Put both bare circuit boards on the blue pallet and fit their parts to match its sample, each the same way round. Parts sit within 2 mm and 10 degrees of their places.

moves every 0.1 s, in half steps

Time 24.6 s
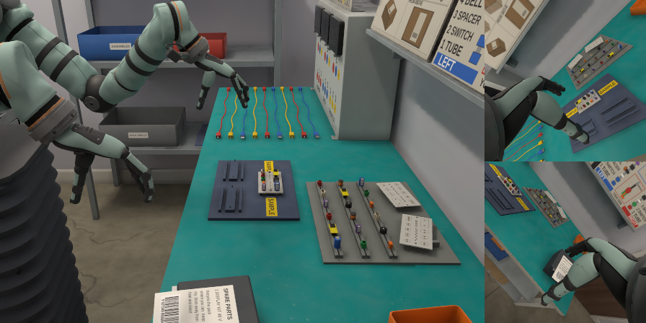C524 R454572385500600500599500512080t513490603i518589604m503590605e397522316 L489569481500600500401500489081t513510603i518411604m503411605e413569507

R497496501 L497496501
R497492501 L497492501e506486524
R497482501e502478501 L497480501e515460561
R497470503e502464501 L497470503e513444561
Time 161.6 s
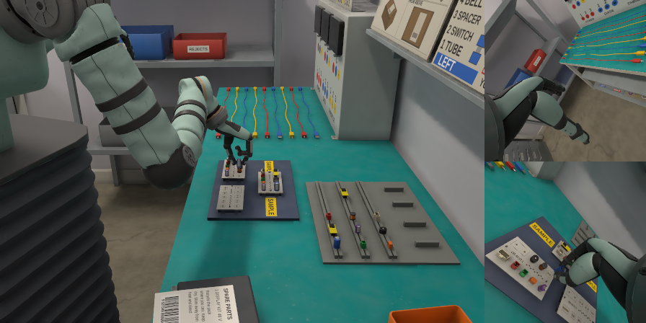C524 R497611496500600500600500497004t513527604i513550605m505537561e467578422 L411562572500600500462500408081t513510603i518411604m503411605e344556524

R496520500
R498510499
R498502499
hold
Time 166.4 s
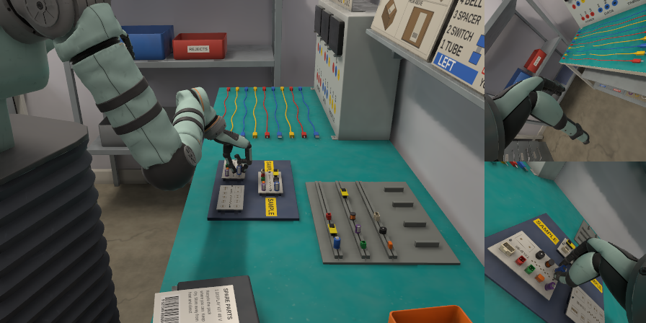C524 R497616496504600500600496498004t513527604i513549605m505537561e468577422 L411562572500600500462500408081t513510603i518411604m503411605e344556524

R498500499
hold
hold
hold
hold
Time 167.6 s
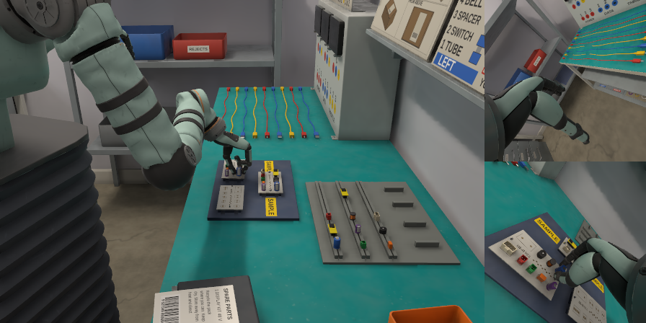C524 R497617496504600500600496498004t513527604i513549605m505537561e468577422 L411562572500600500462500408081t513510603i518411604m503411605e344556524

Ri500499500
Rt500501500i500499500
Rt500499500i500501500
Rt500498500i500502500
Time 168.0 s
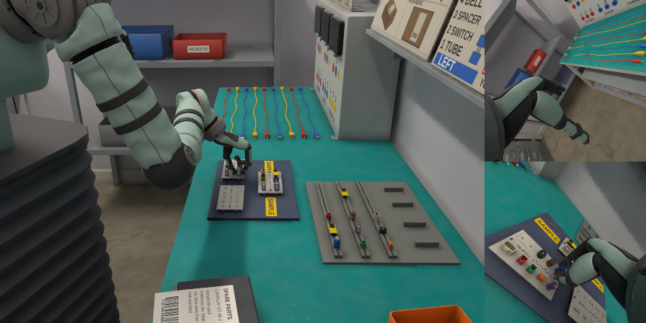C524 R497617496504600500600496498004t512527604i513550606m505537561e468577422 L411562572500600500462500408081t513510603i518411604m503411605e344556524

Rt500497500i500503500
Rt500496500i500503500
Rt500495500
hold
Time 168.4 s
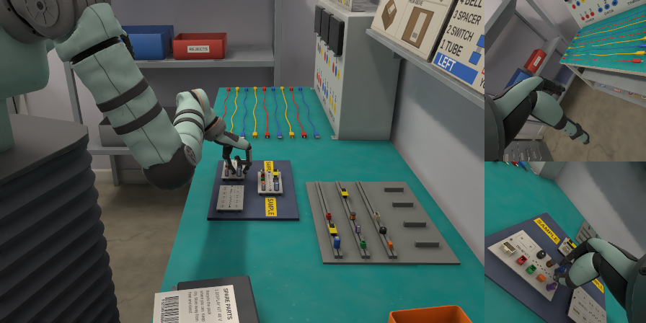C524 R497617496504600500600496498008t513525603i513553605m505537561e468577422 L411562572500600500462500408081t513510603i518411604m503411605e344556524

Rt500495501
hold
R498492499t500495501
R498482499e503498503
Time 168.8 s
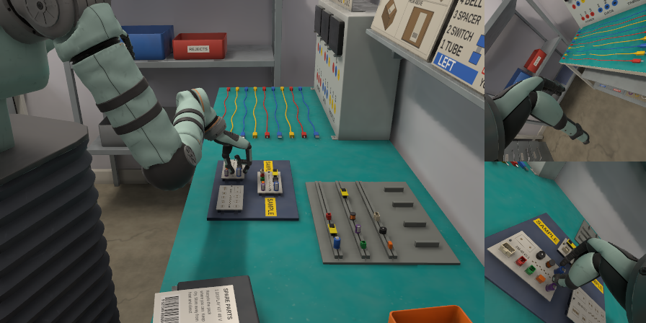C524 R497616496504600500600496498012t512521604i513553605m505537561e468577422 L411562572500600500462500408081t513510603i518411604m503411605e344556524

R501470496t500499500i499503500e506498502
R509460493t500502500m500500501e504498501
R529462485e513492494
R555474474t500502500i500501500e532482482
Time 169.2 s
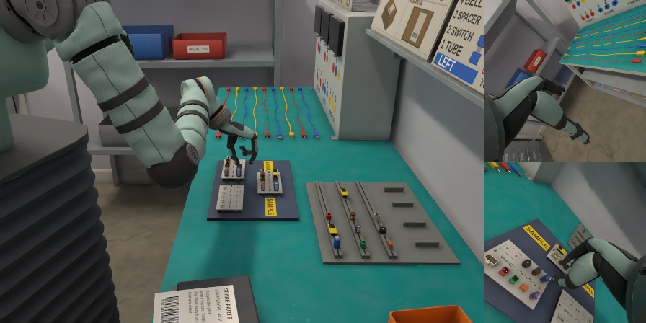C524 R502609494504600500600496498012t513522604i513556605m505537562e469576421 L411562572500600500462500408081t513510603i518411604m503411605e344556524

R578484463e547472471
R594492457e557464464
R604496452499500502500e557458462
R604496452e554454465
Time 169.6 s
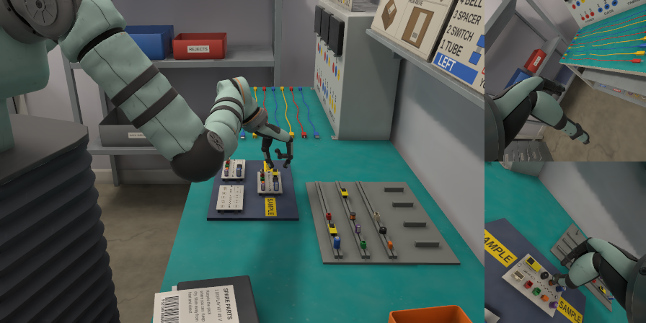C524 R524608485503600499600497498011t513522604i513556605m505537562e481569413 L411562572500600500462500408081t513510603i518411604m503411605e344556524

R601494453e548454469
R601496453e542456475
R596496455502502501500e536460484
R586496460e529464492
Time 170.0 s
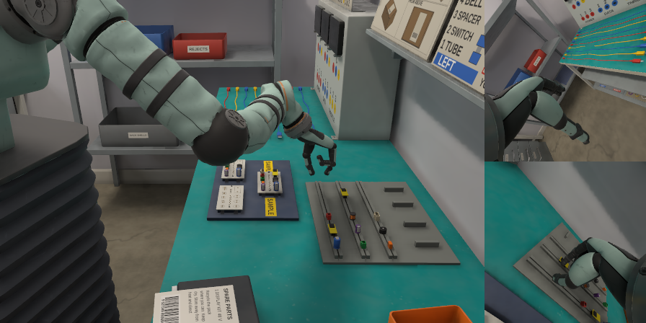C524 R547608475502600500600498497011t513522604i513556605m505537562e491559408 L411562572500600500462500408081t513510603i518411604m503411605e344556524

R570500467
R553506473
R535510481
R516512491
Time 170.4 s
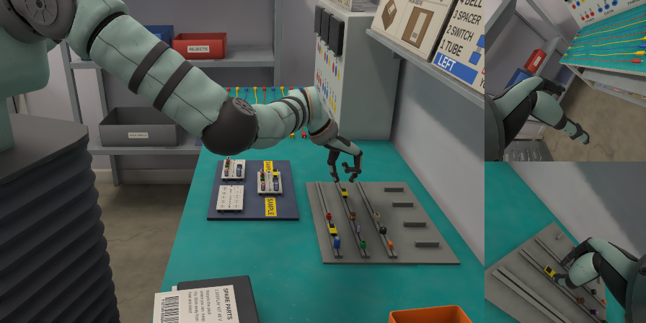C524 R558610471502600500600498497011t513522604i513556605m505537562e494555408 L411562572500600500462500408081t513510603i518411604m503411605e344556524

R503510497
hold
hold
hold
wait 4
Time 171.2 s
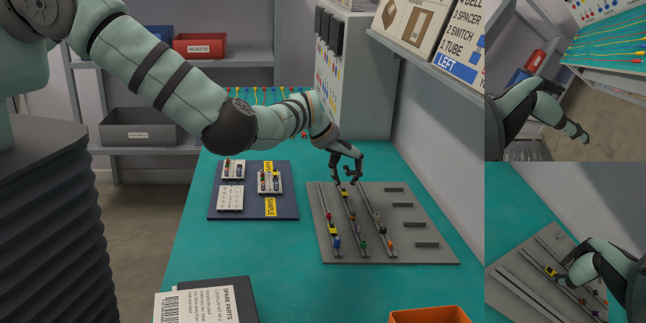C524 R558612470502600500600498497011t513522604i513556605m505537562e494555408 L411562572500600500462500408081t513510603i518411604m503411605e344556524

R498504499
R498514499
R497518501
R496520499
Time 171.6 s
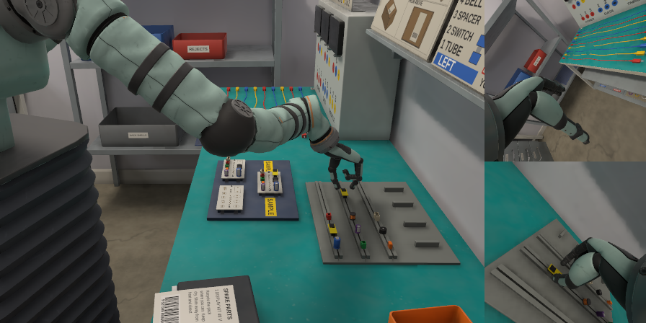C524 R558615470502600500600498497011t513522604i513556605m505537562e493556410 L411562572500600500462500408081t513510603i518411604m503411605e344556524

R496516499
R496510499
R498502499
R498498499
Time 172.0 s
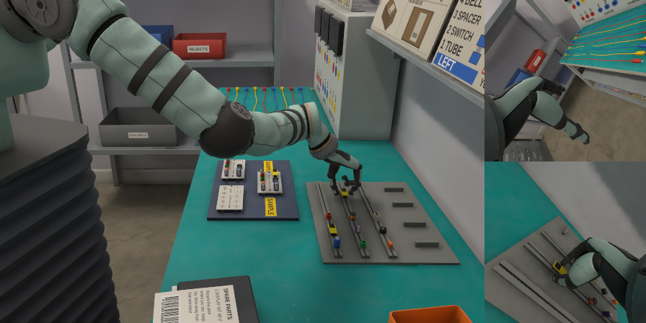C524 R558619471502600500600498497011t513522604i513556605m505537562e493557410 L411562572500600500462500408081t513510603i518411604m503411605e344556524

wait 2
Rt500502500i500497500
Rt500504500i500495500
Rt500504500i500495500
Rt500504500i501494500
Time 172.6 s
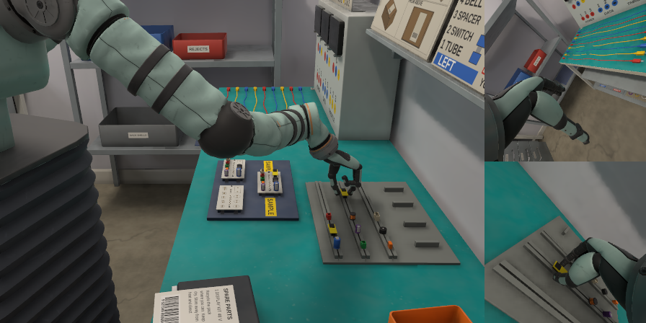C524 R558619471502600500600498497006t513525604i513552606m505537562e493557410 L411562572500600500462500408081t513510603i518411604m503411605e344556524

Rt500504500i501494500
Rt500501500i500498499
R498494499m500500499
hold
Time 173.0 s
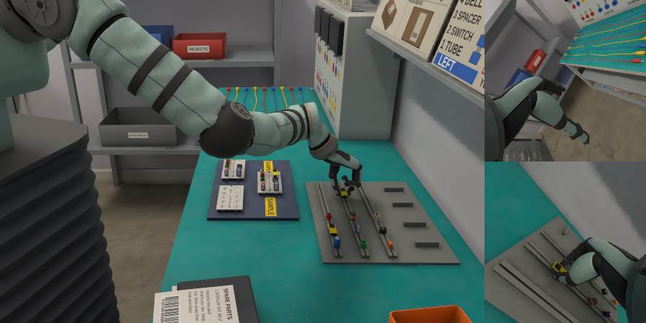C524 R558619471502600500600498497005t513526605i513549605m505537562e493557410 L411562572500600500462500408081t513510603i518411604m503411605e344556524

R498494499
hold
hold
hold
hold
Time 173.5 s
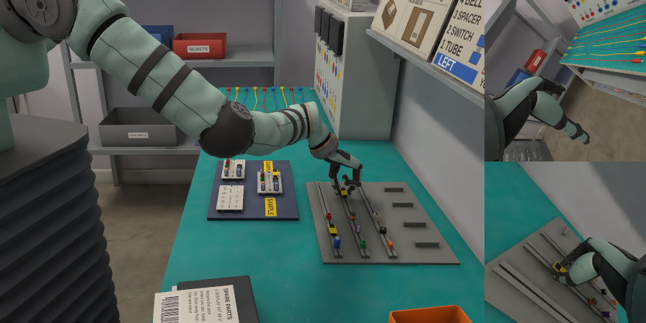C524 R558618471502600500600498497005t513526605i513550605m505537561e493557410 L411562572500600500462500408081t513510603i518411604m503411605e344556524

hold
R496486499
R496476499
R496466500i500499500
